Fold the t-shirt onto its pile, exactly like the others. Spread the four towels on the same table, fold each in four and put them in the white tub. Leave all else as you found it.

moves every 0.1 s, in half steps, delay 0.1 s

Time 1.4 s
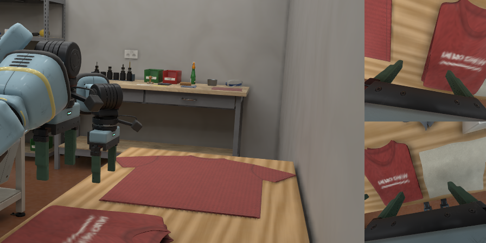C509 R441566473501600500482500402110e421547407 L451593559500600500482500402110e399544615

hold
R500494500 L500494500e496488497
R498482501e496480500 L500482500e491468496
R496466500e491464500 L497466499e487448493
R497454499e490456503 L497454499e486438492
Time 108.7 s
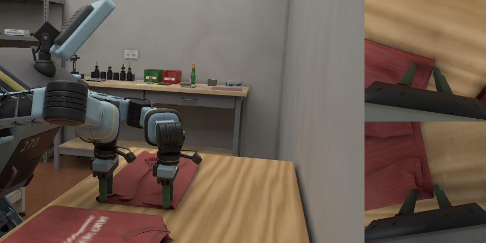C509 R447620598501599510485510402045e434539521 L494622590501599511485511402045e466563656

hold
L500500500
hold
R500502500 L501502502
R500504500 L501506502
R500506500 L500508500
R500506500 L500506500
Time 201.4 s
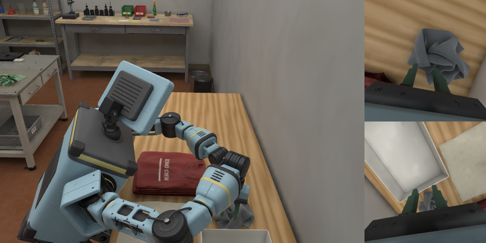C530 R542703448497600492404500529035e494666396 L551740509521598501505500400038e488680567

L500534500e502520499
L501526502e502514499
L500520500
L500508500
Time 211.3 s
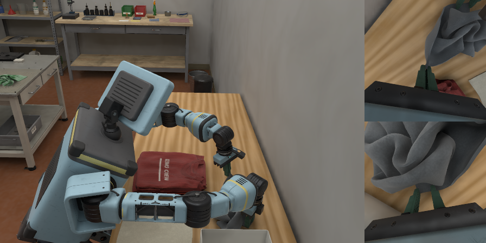C530 R574753485500600500558500582028e513687440 L555728534518598502423515438002e486676584

R500508500
R500508500
R500508500
hold
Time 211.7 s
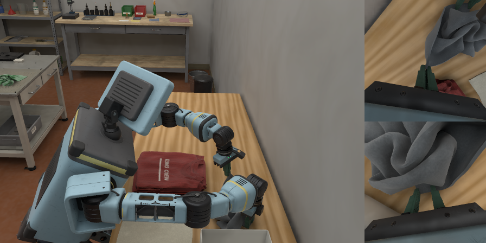C530 R574754485500600500558500582028e513687440 L555728534518598502423515438002e486676584

hold
hold
R501506502500500500490
R504506505
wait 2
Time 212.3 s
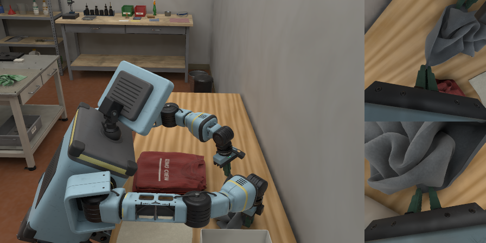C530 R574754486500600500558500582018e513688441 L555728534518598502423515438002e486676584

R501508502
hold
hold
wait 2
R501506502500500500493
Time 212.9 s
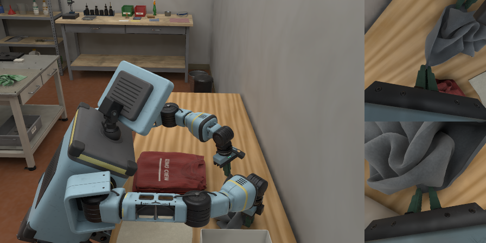C530 R574754486500600500558500582018e513688441 L555728534518598502423515438002e486676584

R503506503
R503508503
hold
R501508502
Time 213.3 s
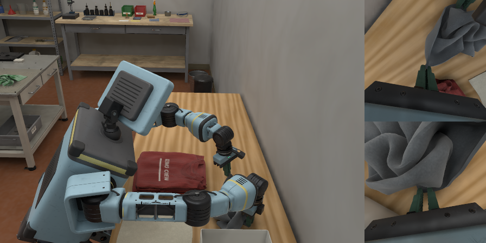C530 R575754487500600500558500582012e513688442 L555728534518598502423515438002e486676584

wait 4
R501508502500500500494
R502506506500500500494
R502508506500500500494
R501508504
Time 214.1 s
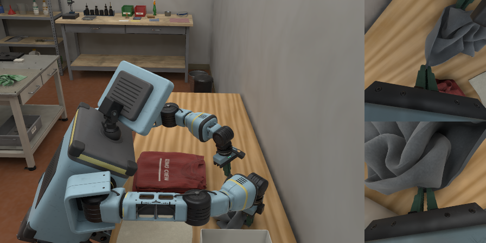C530 R575754487501600500558500582007e513688443 L555728534518598502423515438002e486676584

hold
hold
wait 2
R500494500500496500500 L499496504
R498480501499492498500 L497492510499500498500
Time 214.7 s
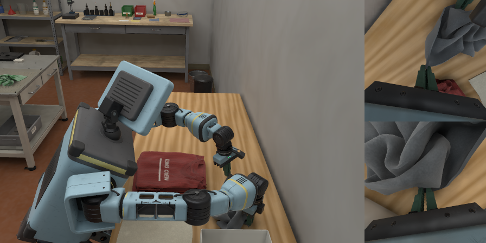C530 R575754487501600500558500582007e513688443 L555728534518598502423515438002e486676584

R498466501500488494500 L494486515497498499500
R496454499499484492500 L493484515497496499500e495484521
R492446496499482492500 L492480513499496498500
R492446496500482494500 L492478513499498498500
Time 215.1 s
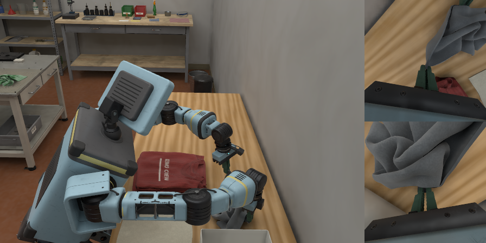C530 R575747487505600500550498587007e513683440 L554726537519598501424515437002e485674588

R492446496500482494500 L493478511499498498500
R490446497499480492500 L494476506499496498500
R488446496497482492500 L492474501499498498500
R487446494498484494500 L493472498499498498500
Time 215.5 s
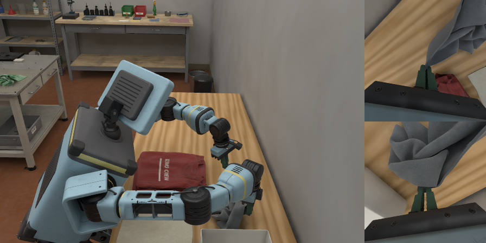C530 R573735487511599500537496593007e511676433 L553721539520598501426516435002e484671591

R485446494498482494500 L494472500499498498500
R485448493498482494500 L492472501501500497500
R482448491498484494500 L492472501501500497500
R480448490496484495500 L494470500499498498500
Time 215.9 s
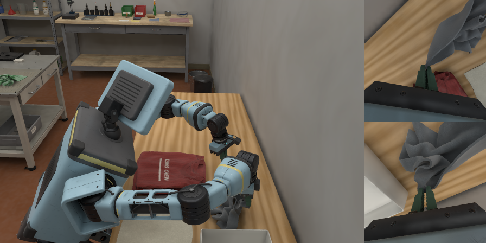C530 R569723485516599500524496597007e509670428 L551714539522598501427517434002e483668592

R480448490496482495500 L493470498499498498500
R480448490498482494500 L493468498
R477450489498484494500 L494468500499500498500e492474501
R477450489498484494500 L494466500e492476501
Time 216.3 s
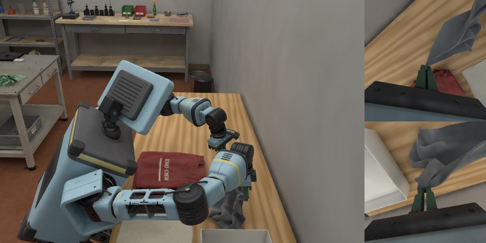C530 R565711483520598500510498599007e507664422 L549708539523597501428518433002e482665593

R477454489496484495500 L494468500501498497500
R480458490496486495500 L496472499
R484470491499490496500e486478484 L496478499499500498500
R489480493499494498500e490484489 L497484499499500498500
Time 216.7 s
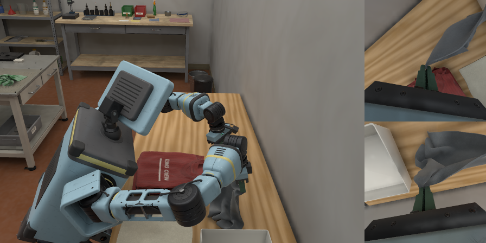C530 R560701481525597500499500600003e503660417 L548701539525597501429519432002e480660593

R492490496 L498492501
hold
hold
hold
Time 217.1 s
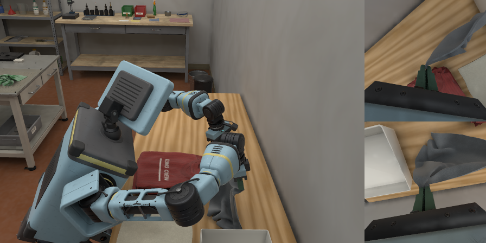C530 R558698480526597501496500600003e502658416 L548698539526597501429520432002e480659593

R501500502500498500500
hold
R500500500
hold
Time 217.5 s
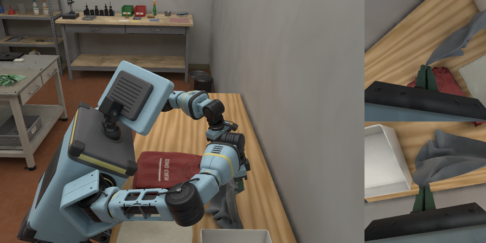C530 R558698480526597501495500600003e502658416 L548698539526597501429519432002e480659593

hold
hold
hold
hold
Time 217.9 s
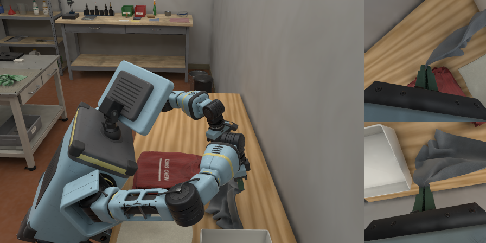C530 R558698480526597501495500600003e502658416 L548698539526597501429519432002e480659593

hold
hold
hold
hold
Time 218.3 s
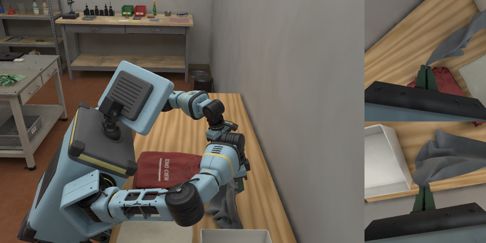C530 R558698480526597501495500600003e502658416 L548698539526597501429519432002e480659593

hold
hold
hold
hold
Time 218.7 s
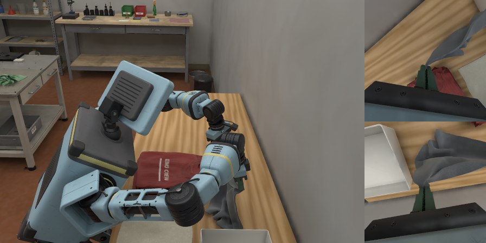C530 R558698480526597501495500600003e502658416 L548698539526597501429519432002e480659593

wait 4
R500498500 L500498500
R500488500e503502501 L500488500e504508499
R500474500e504498501 L500474500e508510497
R500462500e503486501 L500462500e507500495
R500452500e501474504 L499452498501500497500e504486492
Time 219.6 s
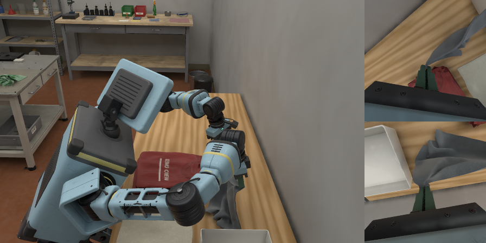C530 R558694480526597501495500600003e502658416 L548694539526597501429519432002e481661593

R500444500499500498500e499468504 L499444498e502480489
R498442501e498464505 L498442501e500472487
R497448499e495462504 L498448501e498468488
R500454500e495462504 L500452500501500497500e496468489
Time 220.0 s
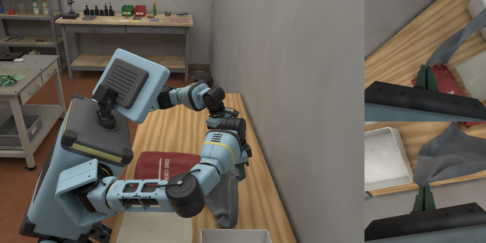C530 R558681480527596501495500600003e502651417 L547682539527596501429520432002e481656590

R500456500e493462505 L500454500e494466489
R500452500501500497500e491458505 L500452500e492462488
R500452500e491458503 L500454500e491464486
R498456501e489460506 L500458500e491466486
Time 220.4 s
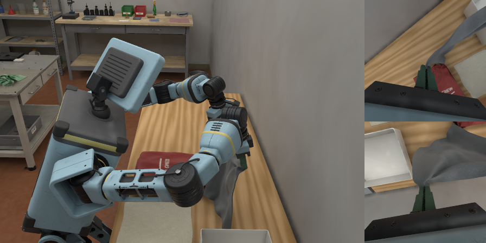C530 R558670480528596502495500600003e501642418 L547671539528596501429521432002e480648588

R498464501e490464508 L500464500e489470487
R499464498e488464508 L500462500e488468483
R500458500e484458510 L500458500e485464480
R500466500e486462513 L499466498e483468476
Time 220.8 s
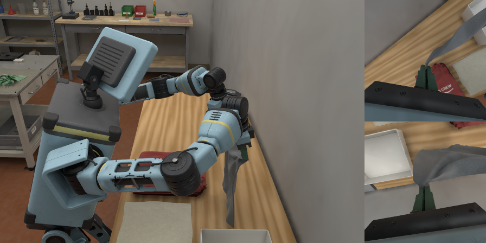C530 R558661480528596502495500600003e498633420 L547662539528596501429521432002e478640584

R502476499e484468516 L500474500e482472472
R502490499499500503500e482474517 L503488501500500500500e479478471
R503504501499500504500e491492516 L504504501499500503500e490496476
R504514501 L504514501e500510487
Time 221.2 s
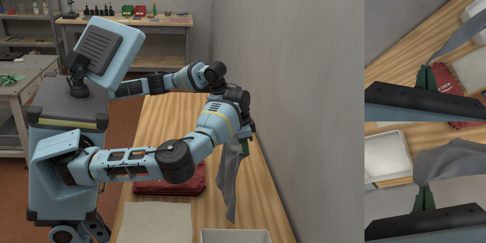C530 R558656480527596501495500600003e495625423 L547657539527596501429521432002e473634578

Le506512498
hold
hold
hold
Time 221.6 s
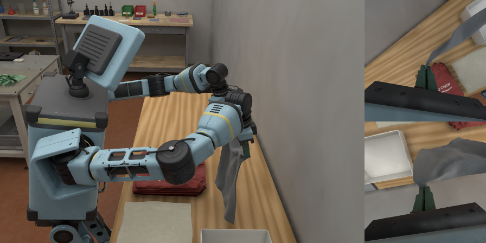C530 R559658480525597501495500600003e495627424 L548659539526597501429519432002e473635577

hold
hold
hold
hold
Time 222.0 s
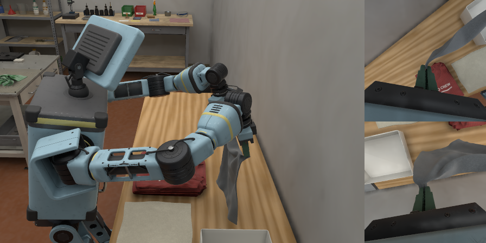C530 R558658480526597501495500600003e495627424 L548659539526597501429519432002e473635577

hold
hold
hold
hold
